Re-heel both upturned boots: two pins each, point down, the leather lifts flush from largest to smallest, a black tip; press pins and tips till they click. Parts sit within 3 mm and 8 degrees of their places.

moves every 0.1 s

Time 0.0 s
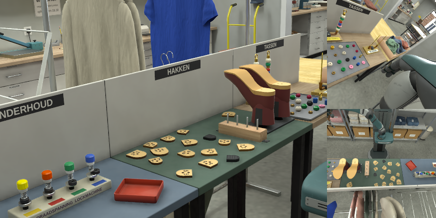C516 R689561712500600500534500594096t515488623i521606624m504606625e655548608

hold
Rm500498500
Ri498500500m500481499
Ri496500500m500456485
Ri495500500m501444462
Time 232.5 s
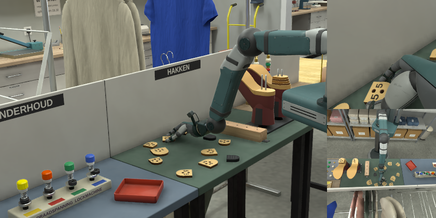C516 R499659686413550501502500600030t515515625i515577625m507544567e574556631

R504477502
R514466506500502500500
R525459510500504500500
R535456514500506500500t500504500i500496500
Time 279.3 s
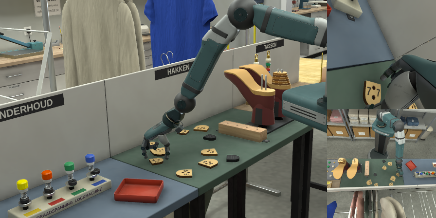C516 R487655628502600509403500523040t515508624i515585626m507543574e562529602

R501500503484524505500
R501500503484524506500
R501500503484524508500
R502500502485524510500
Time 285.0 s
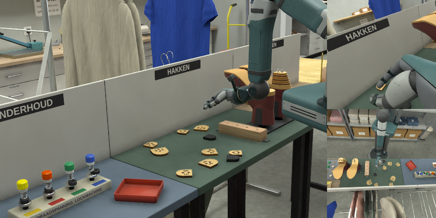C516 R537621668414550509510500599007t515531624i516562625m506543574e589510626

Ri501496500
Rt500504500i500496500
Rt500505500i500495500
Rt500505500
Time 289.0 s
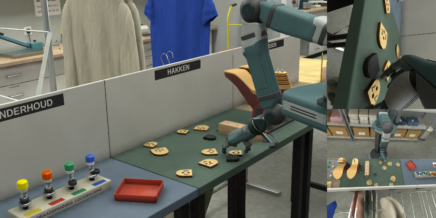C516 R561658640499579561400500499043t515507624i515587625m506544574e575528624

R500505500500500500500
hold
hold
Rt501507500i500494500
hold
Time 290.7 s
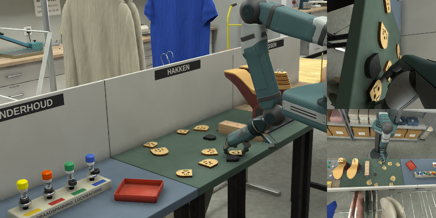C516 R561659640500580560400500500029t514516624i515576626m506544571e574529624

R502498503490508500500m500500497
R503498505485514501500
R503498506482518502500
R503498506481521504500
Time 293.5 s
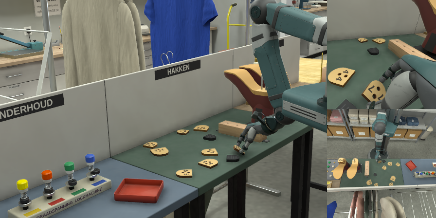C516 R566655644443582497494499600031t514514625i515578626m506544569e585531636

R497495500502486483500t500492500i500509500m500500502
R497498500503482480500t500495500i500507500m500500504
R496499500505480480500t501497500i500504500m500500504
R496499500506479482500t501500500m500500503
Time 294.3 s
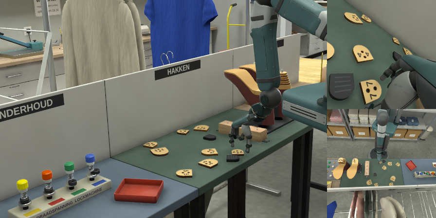C516 R566655643496600497436500577040t515509625i515585626m506544574e587515628

R497500498512475488500
R498500498513475489500
R498500497514476490500
R499500496515476491500
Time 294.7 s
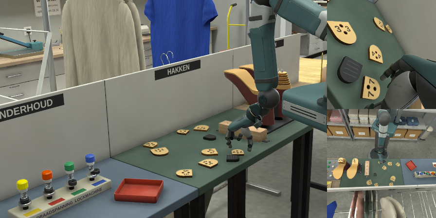C516 R565655643510598518412500548040t515509625i515585626m506544574e585514626

R499501496516477492500
R500501496518478494500
R500501496519479495500
R500501496517482496500
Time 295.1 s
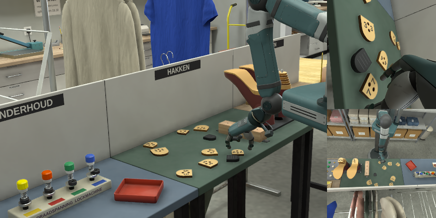C516 R565655642508588547402500517040t515509625i515585626m506544574e581518625

R501502497515486497500
R501501498510491499500
R501501499506495500500
hold
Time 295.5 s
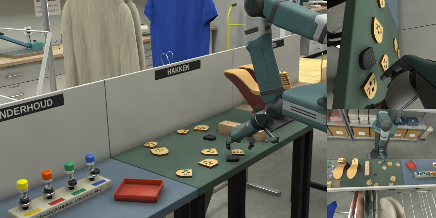C516 R565655642503581559400500505040t515509625i515585626m506544574e578524626

R500500500
hold
hold
R497504499t500504500i500497500
R494508499500499500500
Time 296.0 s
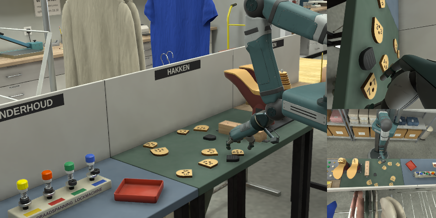C516 R565656642503581559400500505039t515509625i515584626m506544574e578524626

R496509499i500497500
R498508499t500503500i500496500
R500505500t500503500i500496500
R500502500500500500500t500503500i500495500
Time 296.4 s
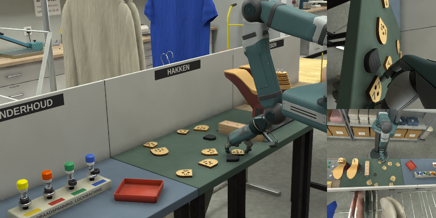C516 R564659642502581559400500504033t515513625i515579626m506544574e576528626

Rt500504500i500495500
Ri500494500
Rt500504500i500493500
Rt501504500i500493500
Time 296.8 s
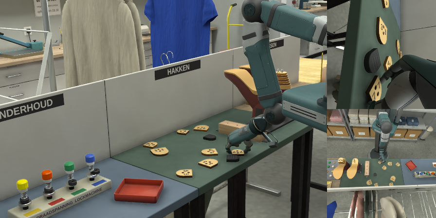C516 R564659642502581559400500504027t514517625i515575626m506544574e576528626

Rt501505500i501492500
Rt501503500i501495499
R500500501497502500500t501504499i501494498m500500498
R501499501493506500500m500500497
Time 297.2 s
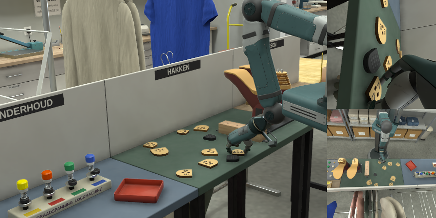C516 R564659642503583556400500506026t514517625i515572625m506544573e576527626

R501499502488511501500m500500497
R500498504484516503500i500496500m500500497
R501498505482519504500
R501499504481522505500
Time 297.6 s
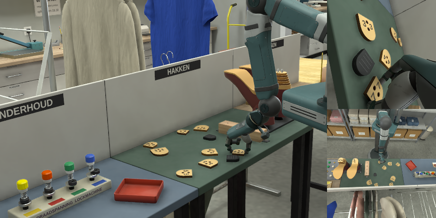C516 R564659642510594533405499531026t514517624i515572626m506544570e580521626

R501499504482523507500
R502499504484524508500
R503500504485524509500m500500499
R503500504486524510500
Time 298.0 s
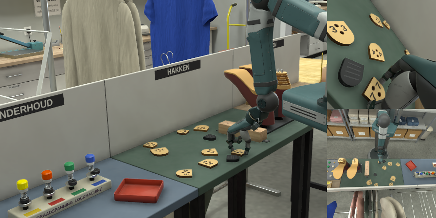C516 R565658643505600506422500563026t515517624i515572626m506544569e583518627

R503500503488524511500
R503500503489524512500
R504501502489525513500
R505501501490524515500
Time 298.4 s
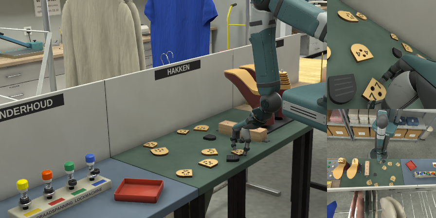C516 R565659643485599491450500587026t515517624i515572626m506544569e585519630

R504501501492523516500
R504501501493522517500
R505501500495521519500
R505502499496520520500
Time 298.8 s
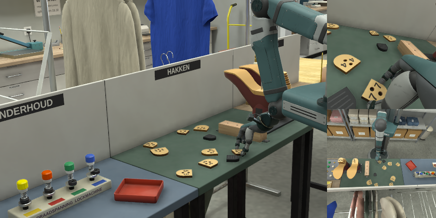C516 R566658643457590492481499598026t515517624i515572626m506544569e585525634

R504503499497518521500
R503503499498517522500
R503503498499514521500
R503503498500510518500
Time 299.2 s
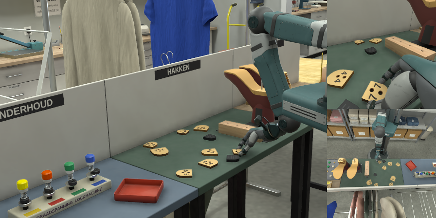C516 R567659643431572502504500600026t515517624i515572626m506544569e583539638

R502503499501506512500
R501502500501503507500
hold
hold
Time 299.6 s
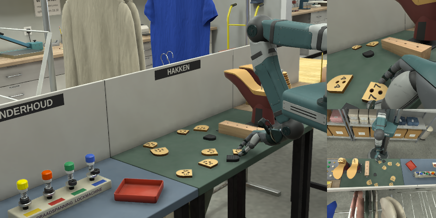C516 R567659643425565506508500600026t515517624i515572626m506544569e583546639

R500500500500500500500t500503500i501496499
R500498500t500501500i500499500
R500493500500501503500t500499500i500501500
R499490500501502506500t500497500i500504500
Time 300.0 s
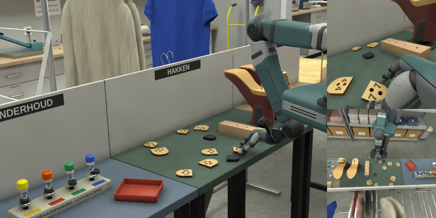C516 R567657643423563507510500600027t515516624i515573626m506544569e583546639

R499494500501503510500t500495500i500505500
R499499500501504512500t500493500i500510500m500500503
R499501500501503510500t500498500i500507500m500500504
R500501499501502506500i500504499m500500504
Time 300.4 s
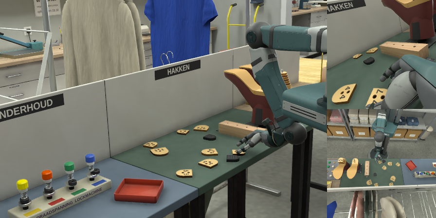C516 R566656643415551512514500599037t515511624i515582626m506543572e582552639

R500500499501501503500m500500503
Ri500499500
R500500500500500500500
hold
R500501500
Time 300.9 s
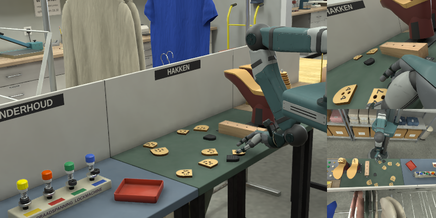C516 R566656643414550512514500599035t515512624i515581626m506543574e582553639

R498505499
R497508498500499500500
R498509498
R499508500
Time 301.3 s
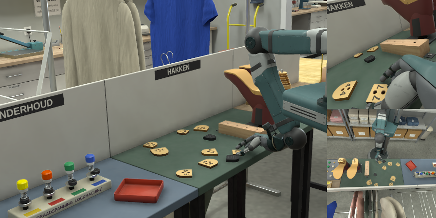C516 R565659642414550512513500599035t515512624i515581626m506543574e581556638

R500505500
hold
hold
Rt499505500i500495500
hold
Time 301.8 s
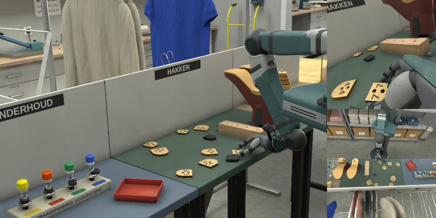C516 R565660643414550512513500599033t516514624i515580626m506543574e581557638

hold
Rt499504500i500494500
Rt499504500
Ri500494500
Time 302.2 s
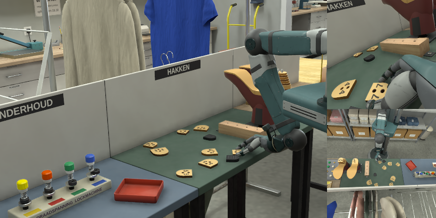C516 R565660642414550512513500599026t516518625i516574626m506543574e581557638

Rt499504500i499494500
Rt499503500i500495499
Rt499504499i500495498m500500497
Rt499506499i500493498
Rm500500497
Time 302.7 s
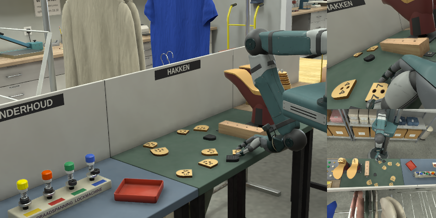C516 R565660642414550512513500599025t516518624i515573625m506543571e581557638

Rm500500497
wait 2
Rm500500498
R500500500
R500499500
R500497500
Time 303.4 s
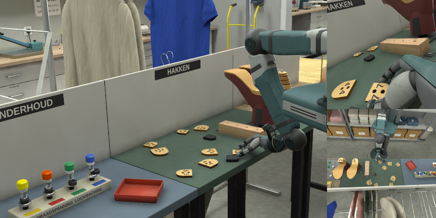C516 R565659643414550512513500599025t516518624i515573625m506544567e581557638

R500488501
R502477503500501500500
R507466513500504500500
R513458525500508500500
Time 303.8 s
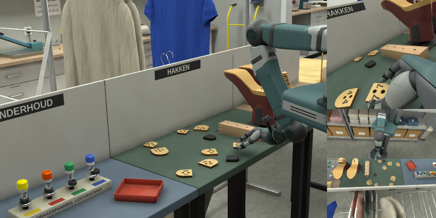C516 R566650645415550514516500599025t515518624i515573625m506543567e583547639

R518456535500510500500
R520457540500511500500
R521458542500511500500
R522458543500511500500
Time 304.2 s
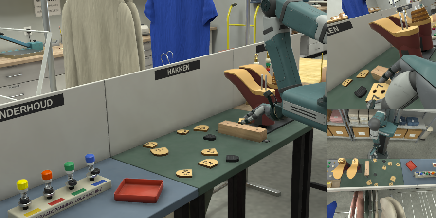C516 R574632662418550527531500595025t515518624i515573625m506543567e597523641

R523458543501511501500
R525458542501511500500
R526458541500510500500
R527457539500510500500
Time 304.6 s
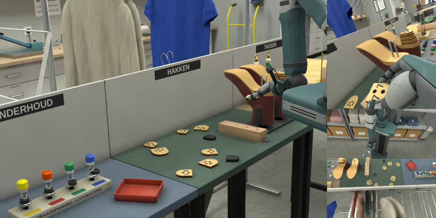C516 R585613680423550539546500589025t515518624i515573625m506543567e613501634

R527457538500509500500
R528458539500509500500
R530463542500509500500
R532471544500509500500
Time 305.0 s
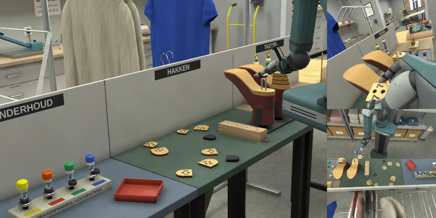C516 R596596697429550549557501582025t515518624i515573625m506543567e625488622

R535483548500509499500
R537494551500509499500
R538500553500509500500
R538502553501509500500
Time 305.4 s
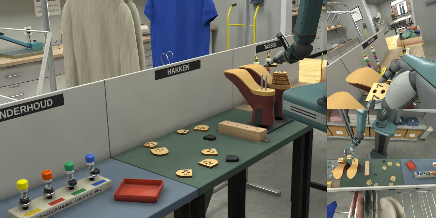C516 R611591719436550558568501574025t515518624i515573625m506543567e631489626

R536504549501508500500t502506499i501494500
R531507542500506500500
R521513527500504500500
R511517511
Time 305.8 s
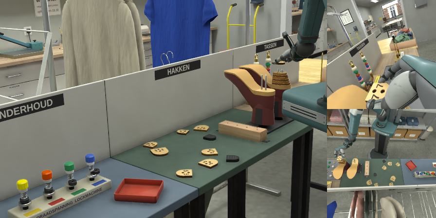C516 R624594737441550564574501568025t516518624i515573626m506543567e636496634

R504512502t499505500i500495499
hold
hold
Rt500506499m500500501
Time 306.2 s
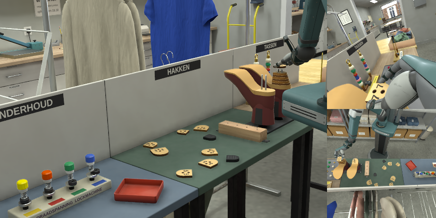C516 R625597737442550564574500567025t515518625i515573626m506543567e636499636

hold
R500500500500500499500
R500501500500499497500
R500501501499498496500
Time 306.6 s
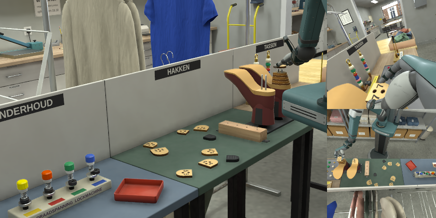C516 R625597737442551564574499568025t515518624i515573626m506543568e636499637

R500501501498498495500
R499501501499497494500
R499502501500498495500
R500504501500499497500
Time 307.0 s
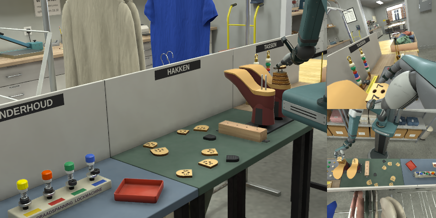C516 R625598738444556561571494570025t515518624i515573626m506543568e636499637

R500506500
R500507500
R500506500
R500504500
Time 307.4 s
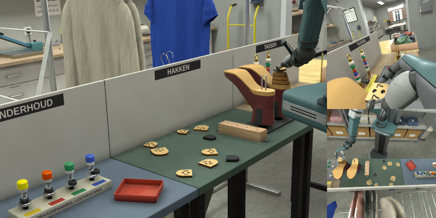C516 R625600738444557561571494571025t516518624i515573625m506543568e636500638

hold
hold
hold
R500500500t500504500i501496500
R500498500t500501500i500499500
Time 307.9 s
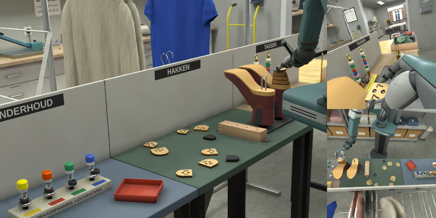C516 R625601738444557561571494571025t516518624i515573626m506543568e636500638

R500493500t500499500i500501500
R500488500t500497500i500503500
R500490500500500500500t500496500i500504500
Rt500498500i500505500m500500502
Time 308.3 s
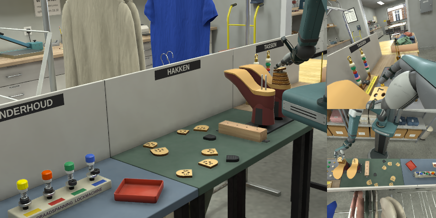C516 R625597738444557561571494571029t515516624i515576626m506543568e636498636

Ri500503500m500500504
Rt500501500m500500504
Rt500507500i501493500m500500504
R500499500498499498500t500513500i501487500
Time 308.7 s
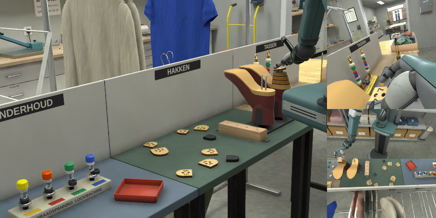C516 R625597738444557561571494571029t515516624i515577626m506543572e636498636

R500499501495498496500i500487500
R500498501491496492500t500504499i500495499
R500498501487494488500t501515496i502484495m500500498
R500498501485491486500t500502500i500494499m500500501
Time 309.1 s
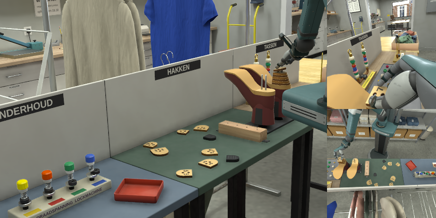C516 R625597738447567552567495574013t515526624i515566625m506543574e636496633

R500497501485490486500t501511498i502487497m500500498
R500498501488491488500t501516495i502484494m500500497
R500499501491492491500t500496501i499507502m500500501
R500504501495496495500t499491503
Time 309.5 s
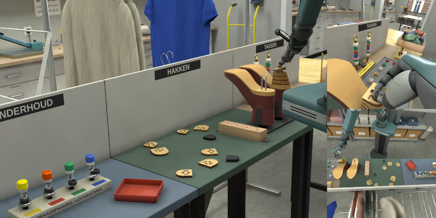C516 R625597737457586528554500584000t516539622i517551622m506543571e636494632

R501508500t499490503m500500502
R501510499t499495501i499506501m500500501
R501509499t499497500i499504500
R500507500
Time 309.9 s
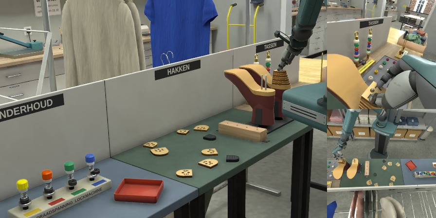C516 R625600737458586527554500584008t517530624i516563625m506543574e636495633

R500507500i499504501
Rt497497501i499504501
hold
R500505500t497490501i499512501
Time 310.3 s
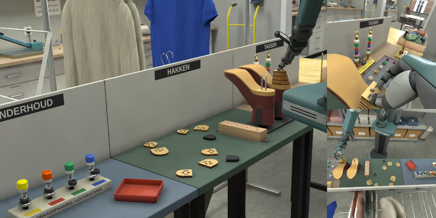C516 R625600737458586527554500584008t517530624i516564625m506543574e636495633

R500496500t496475500i499527500
R497486498t496458497i499542497
R482479489501497500500t499468498i500530498
R465480477501494501500t502487499i501511499
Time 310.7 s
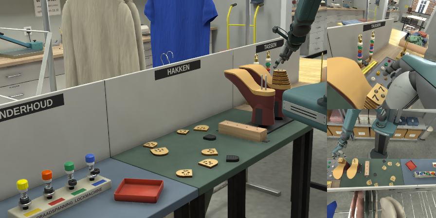C516 R620594734457586526551500586065t513493623i515603624m506543574e635492630

R453487469501492501500t502501501i501496502
R448494467500491501500t501505501
R446498466500490501500
R444499465500490502500
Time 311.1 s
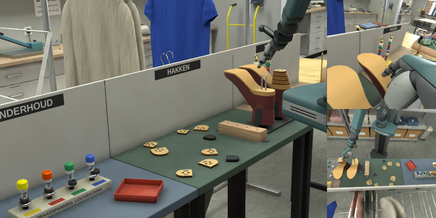C516 R598591720452585520539500592058t515497624i515597626m506543574e629486621

R444499464500489502500i500499500
R444500465500489501500
R444503466500488502500
R444508466500488502500
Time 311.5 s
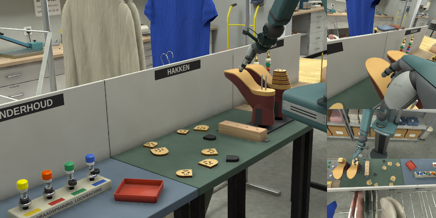C516 R575592705448584513523500597057t515497624i515596626m506543574e622484615

R447519467500489502500
R450528469500490502500
R451533469500490501500
R452534469500489501500
